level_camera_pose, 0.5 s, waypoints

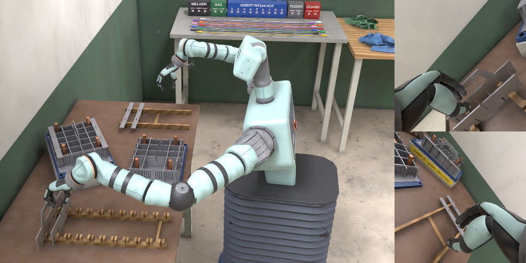R -132 934 1910, 0 100 0, -98 0 -21, 31, tips 13 17 104, 18 61 105, 3 61 105. L -446 987 1171, -16 99 1, 99 16 -3, 14, tips 12 -26 104, 18 -53 105, 3 -53 105. Base. Camera 1105, 0 52 85, 100 0 0
R467734727500600500402500479031t500500500i500500500m500500500 L389747543484599501599516497014t500500500i500500500m500500500 B500500500

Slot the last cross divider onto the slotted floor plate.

L388762542482598500598518498014i500499500
